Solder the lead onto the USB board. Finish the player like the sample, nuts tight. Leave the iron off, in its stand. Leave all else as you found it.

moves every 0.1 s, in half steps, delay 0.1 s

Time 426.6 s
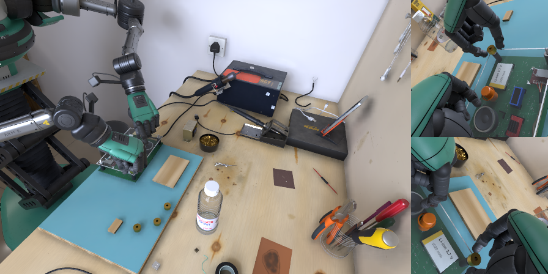C540 R461627358500600500599500516010t508528626i523561626m506544574r490541565l478539559e357591328 L459627390501600500448500586032t515486624i515421625m506457574r490460566l478461560e434564494

Rt493507500i506493499
Rt500508500i500493499
Rt505508499i495492498 Lt500500501
Rt507508499i495493498
Rt506504500i496495499
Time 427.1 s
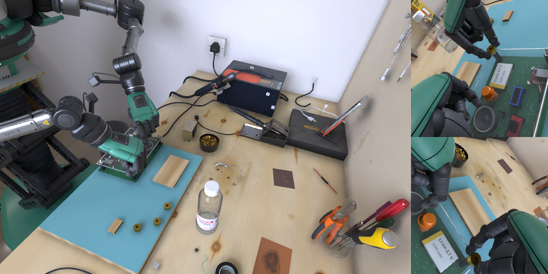C540 R461627358500600500599500516000t504537625i526554625m506544574r490541565l478539559e357591328 L459627390500600500448500586032t515486625i515421625m506457574r490460566l478461560e434564494

Rt507503500i497496499
Rt507503500i496496498
Rt508503499i496496498 Lt500501500
Rt508504499i495496498 Li500499500
Rt509504498i495495497
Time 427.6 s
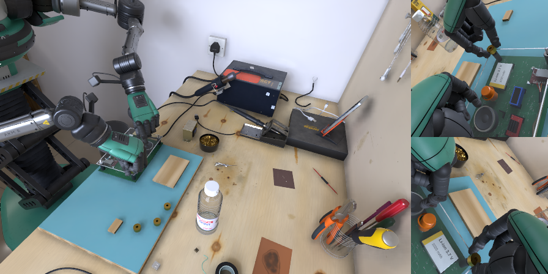C540 R461627358500600500599500516002t507533626i521556626m506544574r490541565l478539559e357591328 L459627390500600500448500586031t515485625i515421625m506457574r490460566l478461560e434564494

Rt509505498i496495497
Rt508507498 Lt500501500
Ri499494498
Rt504499500i499502500
Rt504496500i499505500
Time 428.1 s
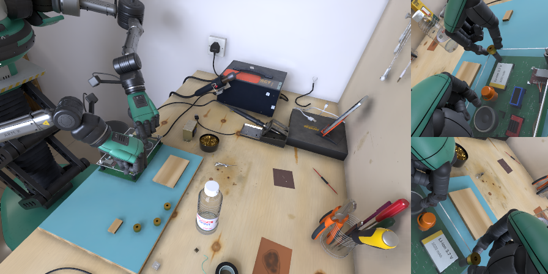C540 R461627358500600500599500516006t513530625i516559626m506544574r490541565l478539559e357591328 L459627390500600500448500586032t515486624i515421625m506457574r490460566l478461560e434564494

Rt502496500
Rt496498500i504502500
Rt490502500i510498500
Rt487506500i512495500
Rt491507500i508493500
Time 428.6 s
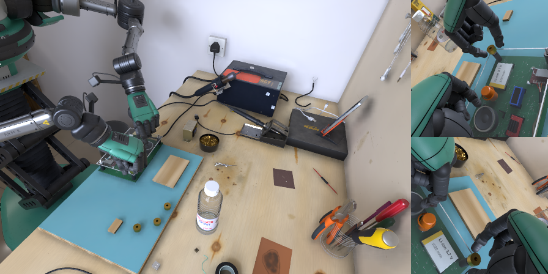C540 R461627358500600500599500516010t507528625i523561626m506544574r490541565l478539559e357591328 L459627390500600500448500586032t515486624i515421625m506457574r490460566l478461560e434564494

Rt498507500i502493500 Li500499500
Rt504508500i497492499
Rt507508499i495492498
Rt507505500i496495499
hold
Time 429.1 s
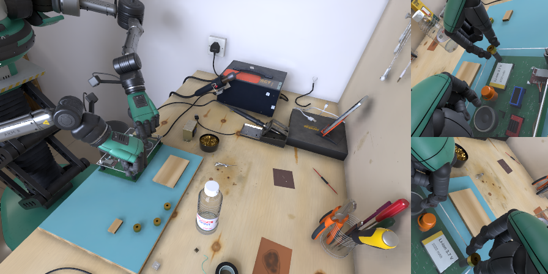C540 R461627358500600500599500516000t504536626i525554626m506544574r490541565l478539559e357591328 L459627390500600500448500586032t515486624i515421625m506457574r490460566l478461560e434564494

Rt507503500i497496498
Rt508503499i496496497
Ri495496497
Rt509504499i495496498
Rt509505498i495495498
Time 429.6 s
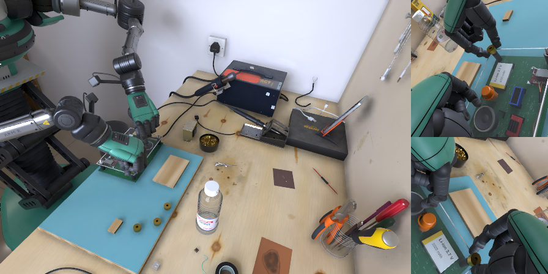C540 R461627358500600500599500516003t508532626i520557626m506544574r490541565l478539559e357591328 L459627390500600500448500586032t515486624i515421625m506457574r490460566l478461560e434564494

Rt509506498
Rt508507498 Lt499501500
Rt504500500i499501500
Rt503497500i499504500
Rt503496500i499504500
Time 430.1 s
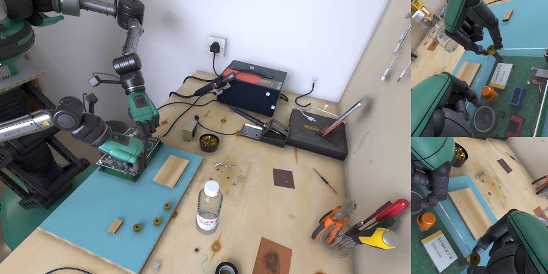C540 R461627357500600500599500516008t513529625i516560626m506544574r490541565l478539559e357591328 L459627390500600500448500586032t515486624i515421625m506457574r490460566l478461560e434564494

Rt499497500i502503500
Rt492500500i507500500
Rt488504500i512496500 Li500499501
Rt489507500i511494500
Rt495508499i505493499
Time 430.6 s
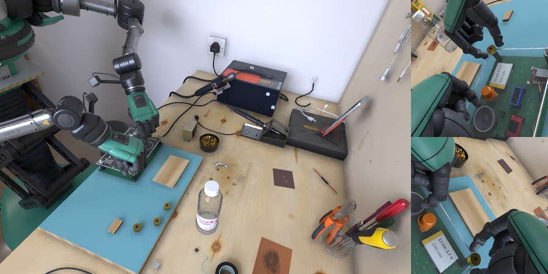C540 R461627358500600500599500516006t503530626i527559626m506544574r490541565l478539559e357591328 L459627390501600500448500586032t515486624i515421626m506457574r490460566l478461560e434564494

Rt502508500i499493499
Rt506508499i495492498
Rt507505500
Li501499500
Rt507503500i496495498 Lt500501501
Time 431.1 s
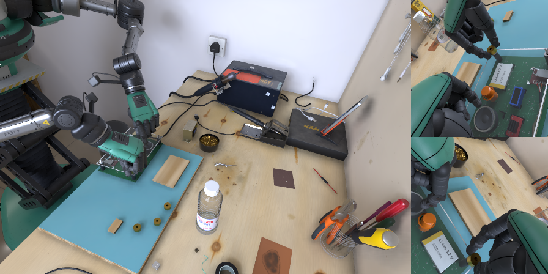C540 R461627358500600500599500516000t504536625i526554626m506544574r490541565l478539559e357591328 L459627390501600500448501586032t515486624i515421626m506457574r490460566l478461560e434564494

Rt507503499i495496498 Li501499499
Rt508503499i495496498 Li500499499
Rt509504499i495496498
Rt510505499i496495498 Li499500500
Rt509505499i496494498
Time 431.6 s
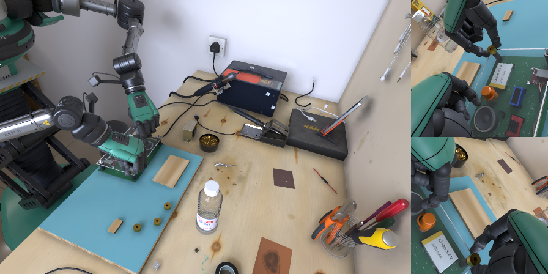C540 R461627358500600500599500516003t509532625i519558626m506544574r490541565l478539559e357591328 L459627390500600500448500586032t515486625i515420625m506457574r490460566l478461560e434564494

Rt508506499
Rt505499500i498500500 Li500501500
Rt504497500i500502500
Rt503495500i499504500 Lt500500499
Rt501497499i501503499
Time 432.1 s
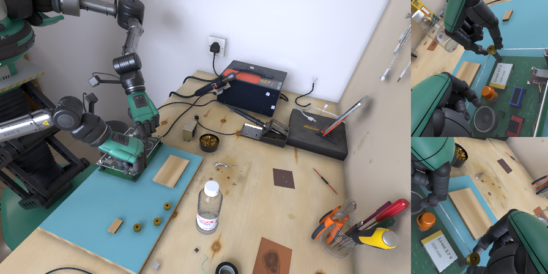C540 R461627358500600500599500516009t515528626i516561626m506544574r490541565l478539559e357591328 L459627390500600501448500586032t515486625i515421625m506457574r490460566l478461560e434564494

Rt494499500i505501500
Rt489503500i511498500
Rt487506500i511495500
Rt492507499i507494499 Lt500500501
Rt499508500i501493499
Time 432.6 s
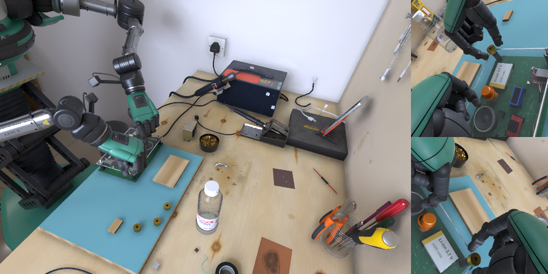C540 R461627358500600500599500516004t501532625i528557626m506544574r490541565l478539559e357591328 L459627390501600500448500586032t515486624i515421625m506457574r490460566l478461560e434564494

Rt505508500i497492499
Rt507508500i495492499
Rt507504500i496495499
Ri496495498
Rt507503499i496495497
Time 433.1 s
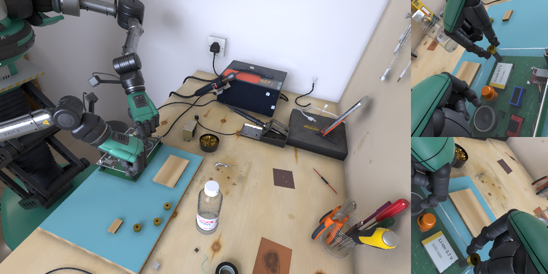C540 R461627358500600500599500516000t504535626i525555626m506544574r490541565l478539559e357591328 L459627390500600500448500586032t515486624i515421625m506457574r490460566l478461560e434564494

Rt508503499i496496497
Rt509504499i496495498
Rt509504499i495495498
Rt509505499
Rt508506498i497494497
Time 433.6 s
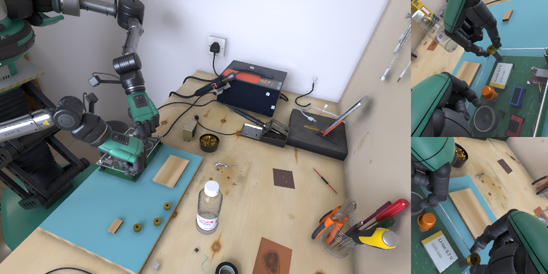C540 R461627358500600500599500516004t511532626i518558626m506544574r490541565l478539559e357591328 L459627390500600500448500586032t515486624i515421625m506457574r490460566l478461560e434564494

Rt507507498i499493498
Rt504499500i499501500 Li500499501
Rt504496500i499504500
Rt503496500
Rt498498500i503503500
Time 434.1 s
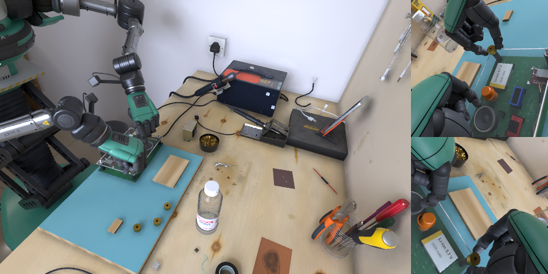C540 R461627358500600500599500516010t515528625i516561626m506544574r490541565l478539559e357591328 L459627390501600500448500586032t515486625i515421626m506457574r490460566l478461560e434564494

Rt490501500i508499500 Li500499500
Rt487505500i512496500
Rt489506500i510494500
Rt497507499i504493499
Rt503508499i497492498
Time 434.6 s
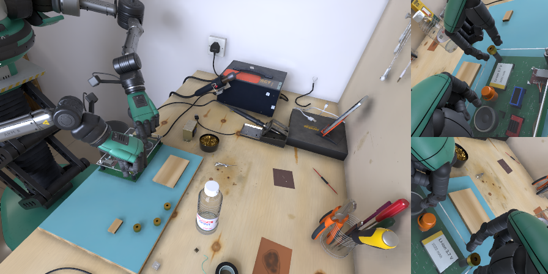C540 R461627358500600500599500516002t501533625i529556626m506544574r490541565l478539559e357591328 L459627390501600500448500586032t515486625i515421626m506457574r490460566l478461560e434564494

Rt507508499i495492498 Li500498500
Rt507504500i496495499 Li500498499
hold
Rt506503500i496496498
Rt507503500i496496498 Li500501500
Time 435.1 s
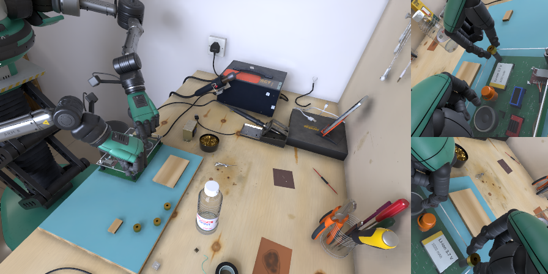C540 R461627358500600500599500516000t505536625i525554626m506544574r490541565l478539559e357591328 L459627390500600500448500586033t515486625i515419625m506457574r490460566l478461560e434564494

Rt508503499i495496498
Rt509504499i495496498
Rt509505499i495495498 Lt500501499
Rt508506498
Rt507507498i498494498
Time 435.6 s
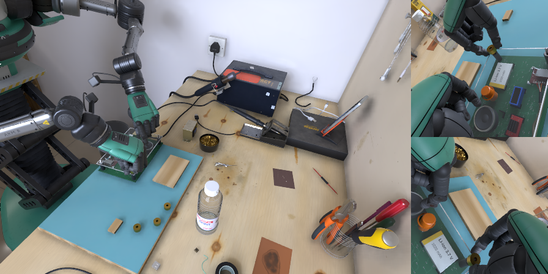C540 R461627358500600500599500516005t512531626i517558626m506544574r490541565l478539559e357591328 L459627390500600500448500586032t515486624i515421625m506457574r490460566l478461560e434564494

Rt504500500i498501500
Rt503497500i499503500 Lt500500501i500500501
Rt502496500i499505500 Lt500499501
Rt499497499i502503499 L501512502
Rt493500500i507501500
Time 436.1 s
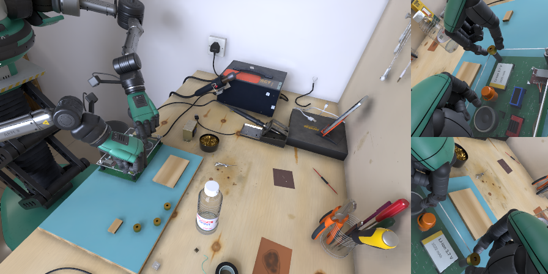C540 R461627358500600500599500516011t515527625i516562626m506544574r490541565l478539559e357591328 L459627390501600500448501586032t515486624i515421626m506457574r490460566l478461560e434564494

R502502499t488504500i511497500
Rt488507500i511494500 L499512502
Rt494507500i506493500 Li500499500
Rt501508500i500493499
Rt506508499i496492498 Lt500499500
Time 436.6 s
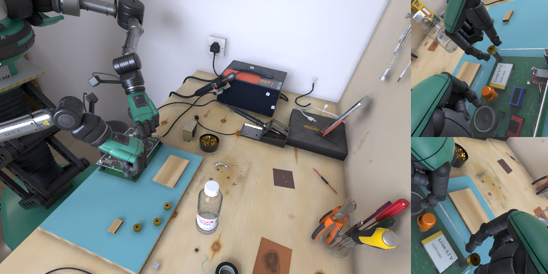C540 R461627358500600500599500516000t502534626i528555626m506544574r490541565l478539559e357591328 L459627390501600500448500586032t515486624i515421626m506457574r490460566l478461560e434564494

Rt507508499i495493498
Rt506504500i496495499
Rt506503500i496496499
Rt507503500i496496498 Li500499499
Rt508503499i496496498
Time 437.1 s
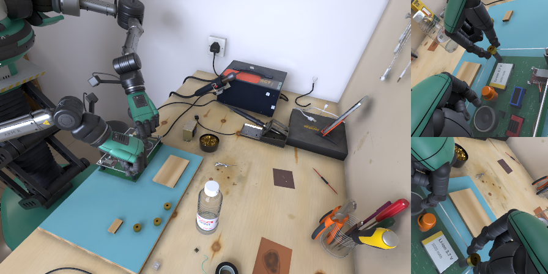C540 R461627358500600500599500516000t505535626i524555626m506544574r490541565l478539559e357591328 L459627390501600500448500586032t515486624i515421625m506457574r490460566l478461560e434564494

Rt509504499i496496498 Lt500499501
Rt509505498i495496497
Rt509506498i495495497 Li500501501
Rt509507498i497494498
Ri499494498
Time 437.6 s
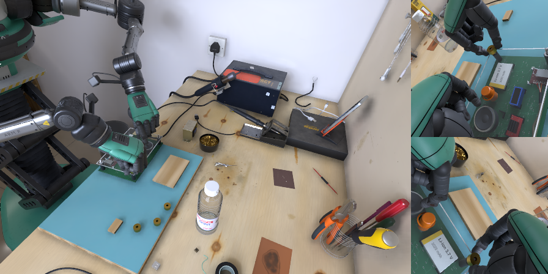C540 R461627357500600500599500516005t512531625i516558626m506544574r490541565l478539559e357591328 L459627390500600500448500586032t515486625i515420626m506457574r490460566l478461560e434564494

Rt503498500i499502500
Rt503496500i499505500
Rt502496500i500505500
Rt496498500i504502500 Lt501499499
Rt491502500i510498500
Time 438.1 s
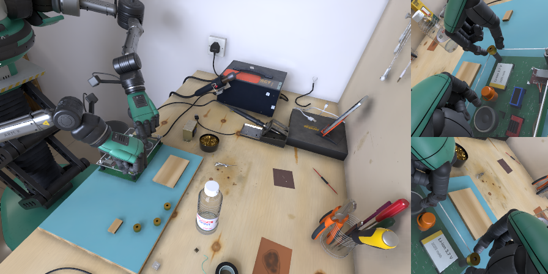C540 R461627358500600500599500516011t513527625i517562626m506544574r490541565l478539559e357591328 L459627390500600500448500586032t515486625i515421626m506457574r490460566l478461560e434564494

Rt488506500i512495500 Li500500499
Rt491508500i508493500
Rt498508499i502493499
Rt504508499i497492498
Rt507508499i495492498
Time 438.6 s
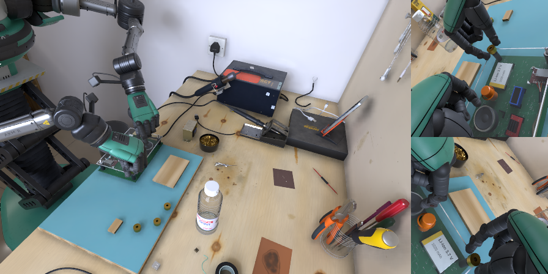C540 R461627358500600500599500516000t503536625i527554625m506544574r490541565l478539559e357591328 L459627390500600500448500586032t515486624i515420625m506457574r490460566l478461560e434564494

Rt507504500i496495499 Lt500499501
Li500501501
Rt507503500i497496498
Rt508503500i496496498
Rt509503499i495496497
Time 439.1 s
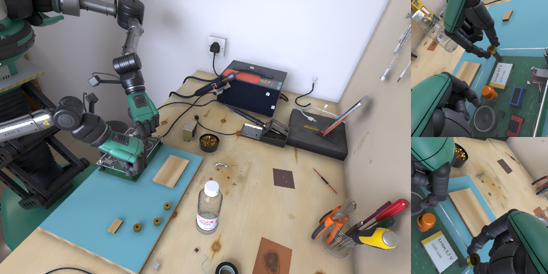C540 R461627358500600500599500516000t505535625i524556626m506544574r490541565l478539559e357591328 L459627390500600500448500586032t515486625i515421626m506457574r490460566l478461560e434564494

Rt509503499i495495498
Rt509504499i495495498 Li500499500
Rt509505499
hold
Rt505499500i499501500
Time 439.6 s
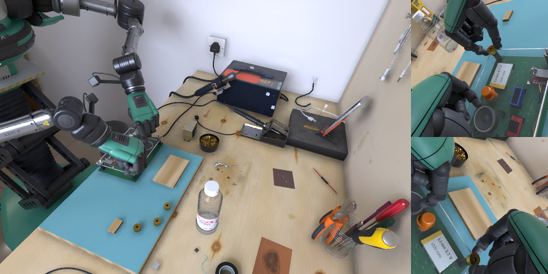C540 R461627357500600500599500516004t511532626i516558626m506544574r490541565l478539559e357591328 L459627390500600500448500586032t515486625i515421626m506457574r490460566l478461560e434564494

Rt504496500i499504500
Rt503495500i499505500
Rt499497500i502503500
Rt493501500i507500500
Rt489505500i512496500 Lt501499500
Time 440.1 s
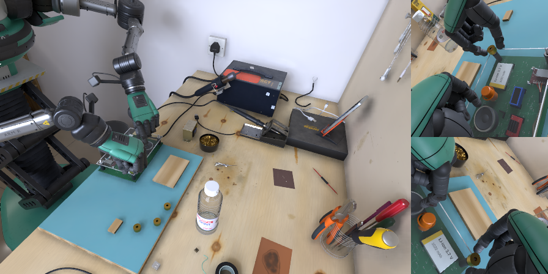C540 R461627358500600500599500516011t511527626i518562626m506544574r490541565l478539559e357591328 L459627390500600500448500586032t515485625i515421626m506457574r490460566l478461560e434564494

Rt489507500i511494500
Rt495507499i505493499
Rt502508499i499493498
Rt506508499i495492498
Rt507505500 Li501499499
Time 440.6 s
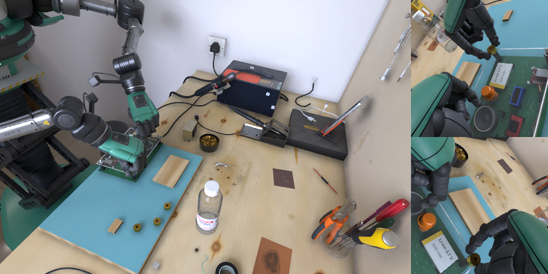C540 R461627358500600500599500516000t503536625i527554625m506544574r490541565l478539559e357591328 L459627390500600500448500586032t515485624i515421626m506457574r490460566l478461560e434564494

Ri496495499
hold
Rt507504500i497495498 Li499500501
Ri497495498 Li499501501
Rt508504499i497496498
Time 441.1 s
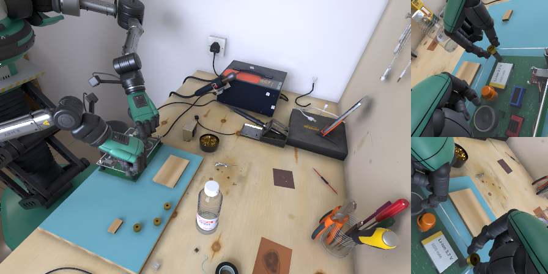C540 R461627358500600500599500516000t505535625i524555626m506544574r490541565l478539559e357591328 L459627390500600500448500586032t515486624i515420625m506457574r490460566l478461560e434564494

Ri497495498
Ri497495498
Rt507504499
Rt502499500i498500499
Rt501497500i500502499
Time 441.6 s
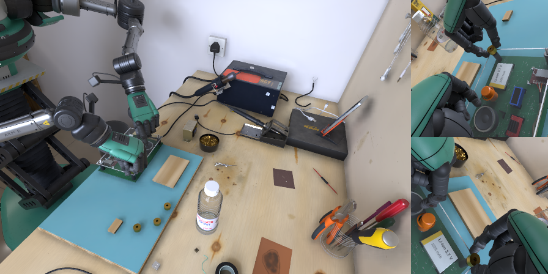C540 R461627358500600500599500516003t508533625i521557626m506544574r490541565l478539559e357591328 L459627390500600500448500586032t515486624i515420626m506457574r490460566l478461560e434564494

Rt500496500i502504499
Rt499497500
Rt496499500i504500500
Rt494503500i505497500
Rt494505500i506495500 Li500501500
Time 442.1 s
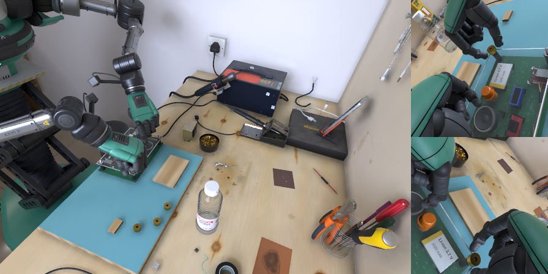C540 R461627358500600500599500516007t504529625i525560625m506544574r490541565l478539559e357591328 L459627390501600500448500586032t515486624i515420626m506457574r490460566l478461560e434564494

Rt497505500i503495500
Rt501506500i499495500
Rt506507500i496493499
Rt507508499i495493498
Rt507504500i496495499 Li500502499
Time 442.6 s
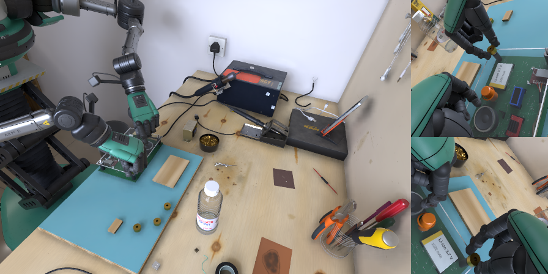C540 R461627358500600500599500516000t504536625i526554626m506544574r490541565l478539559e357591328 L459627390501600500448500586032t515486624i515420626m506457574r490460566l478461560e434564494

hold
hold
Ri498495498 Li500499501
hold
Ri498496498
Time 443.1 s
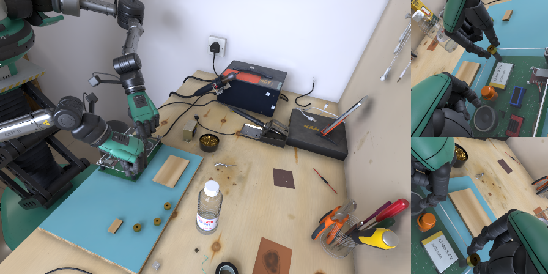C540 R461627358500600500599500516000t504536626i525554626m506544574r490541565l478539559e357591328 L459627390500600500448500586031t515485624i515422625m506457574r490460566l478461560e434564494

Li500498500
hold
Rt506504499
Rt504504499
Rt501500500i501499499 Lt500500499
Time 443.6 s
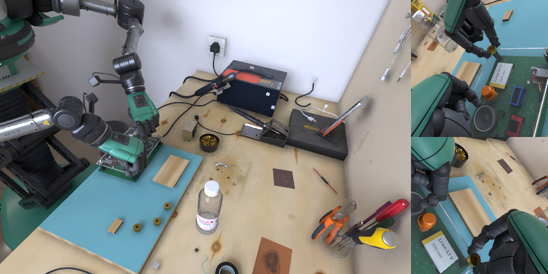C540 R461627358500600500599500516000t505535625i524555626m506544574r490541565l478539559e357591328 L459627390500600500448500586031t515485624i515421625m506457574r490460566l478461560e434564494

Rt497497500i503503500 Lt500500499
Rt498497500 Lt500501500
Rt502495500i499505500 Lt500500501i500498500
Rt507494500i494505500
Rt510495500i491505500
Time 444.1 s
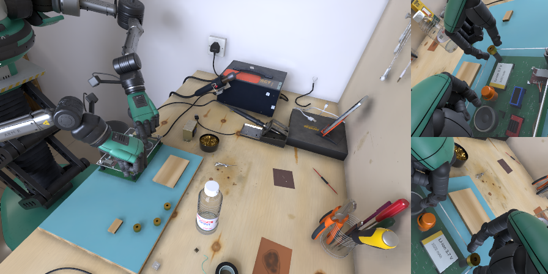C540 R461627358500600500599500516007t506530625i524560626m506544574r490541565l478539559e357591328 L459627390501600500448500586032t515486624i515420625m506457574r490460566l478461560e434564494

Rt499500500i501500500 Lt500499500i500501500
Rt500501500i499501500
Rt505501499i497503500r500500501
Ri494504500
hold
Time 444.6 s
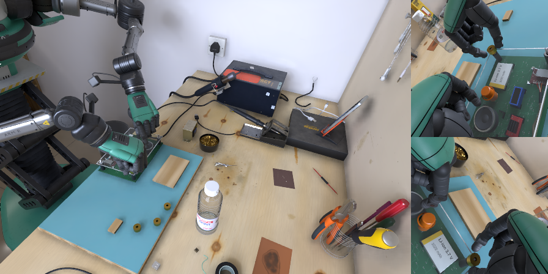C540 R461627358500600500599500516011t513528625i518564626m506544574r490541566l478539559e357591328 L459627390500600500448500586033t515486624i515420625m506457574r490460566l478461560e434564494

Rt502503500i498495500 Li500502500
Rt501502500
Ri499494500
Ri500493500 Lt500499501
Ri500493500
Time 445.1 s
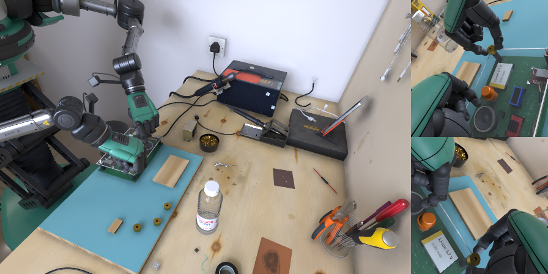C540 R461627358500600500599500516007t515529625i516559626m506544574r490541566l478539559e357591328 L459627390501600500448500586032t515486624i515420625m506457574r490460566l478461560e434564494

Rt501504499i501496499 Lt500498501
Rt501509498i501493497m500500498r500500498l501500499
Ri501494497m500500497r500500497l501500497 Lt500499500i500499500
Rm500500497
Rt500507498m500500497r499500497l500500497
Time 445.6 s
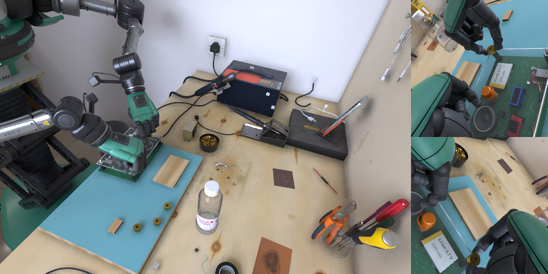C540 R461627358500600500599500516006t515530625i516558626m506544571r491541563l479539557e357591328 L459627390500600501448500586031t515485625i515421625m506457574r490460566l478461560e434564494

Rm500500497r499500497
hold
Rm500500497r500501498l500501498
Lt501500500
hold
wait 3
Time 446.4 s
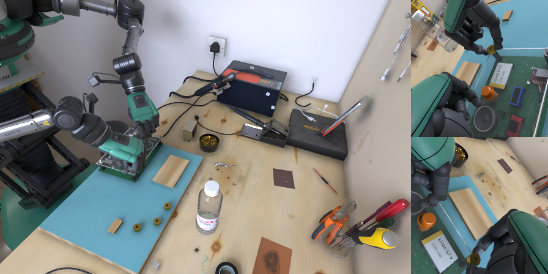C540 R461627358500600500599500516006t515530624i516558626m507544567r490541560l478540554e357591328 L459627390500600500448500586032t515486624i515421625m506457574r490460566l478461560e434564494

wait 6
Lt501500500
hold
R502502499 Li501500501
hold
hold
Rt501504499i501496499m500500501r500500501l500500501
Rt500497500i500503500m500500502r500500502l500500502
Rt499495500i501505500m500500503r500500503 Li500499500
Rt495497500i504504500m500500503l501500502 Lt500499500
Rt491500500i509500500r500500502
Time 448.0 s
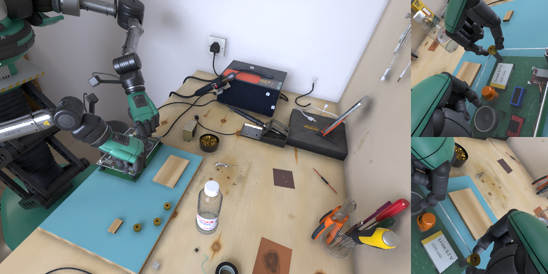C540 R461627358500600500599500516011t514527624i517561626m507544569r490541562l478540555e357591328 L459627390501600500448501586032t515486624i515421626m506457574r490460566l478461560e434564494

Rt488505500i511495500m500500502r500500502l500499502 Li500499499
Rt490506500i509494500m500500502
Rt496507500i503493499r500500502
Rt503508500i497490498m500500501 Lt500499500
Rt507508499i494488497m500500501l501500501
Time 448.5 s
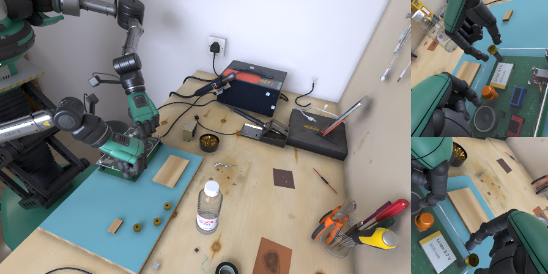C540 R461627357500600500599500515004t501533625i530558627m507544572r490541565l478539558e357591328 L459627390500600500448500586033t515486624i515420625m506457574r490460566l478461560e434564494

Rt507505500i494490498 Li499501500
Rt506503500 Lt499499500
Rt506502500i496494498 Li499501501
Rt506502499i496496497m500500501r500500501
Rt508501499i496497498 Li500500501
